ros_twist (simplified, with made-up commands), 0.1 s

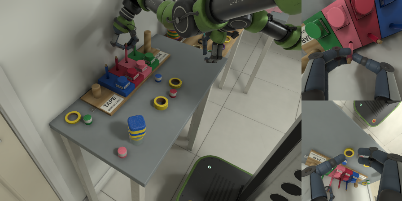R 336 -118 150, 13 10 -99, -70 71 -2, 26, tips 0 -22 129, 12 21 131, -12 20 130. L 674 -27 110, 0 0 -100, 49 87 0, 0, tips 0 9 129, 12 -9 131, -12 -8 131. Base. Camera 135 650 689, 35 -59 -72, -84 -53 3

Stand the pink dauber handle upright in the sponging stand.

right_twist: {linear: {x: 0.000, y: 0.000, z: 0.000}, angular: {x: 0.00, y: 0.00, z: 0.00}}
right_gripper: {position: 0.026}
right_thumb: {thumb_x: 0.000, thumb_y: 0.000, thumb_z: 0.000}
right_index: {index_x: 0.000, index_y: 0.000, index_z: 0.000}
right_middle: {middle_x: 0.000, middle_y: 0.000, middle_z: 0.000}
left_twist: {linear: {x: -0.003, y: 0.000, z: -0.018}, angular: {x: 0.00, y: 0.00, z: 0.00}}
left_gripper: {position: 0.001}
left_thumb: {thumb_x: 0.000, thumb_y: 0.000, thumb_z: 0.000}
left_index: {index_x: 0.000, index_y: 0.000, index_z: 0.000}
left_middle: {middle_x: 0.000, middle_y: 0.000, middle_z: 0.000}
cmd_vel: {linear: {x: 0.000, y: 0.000}, angular: {z: 0.00}}
